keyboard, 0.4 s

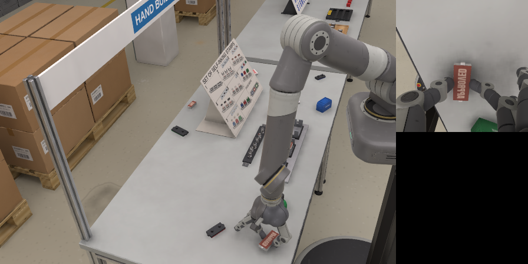R 150 1133 905, 0 100 0, -74 0 67, 26, tips 0 -27 175, 30 105 172, 0 23 177, -30 103 172. Base. Camera 2028, -4 60 80, 100 7 0

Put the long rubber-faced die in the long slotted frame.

> d10 r55 w65 q3 x15 index 0 -6 3 ring 0 -5 3
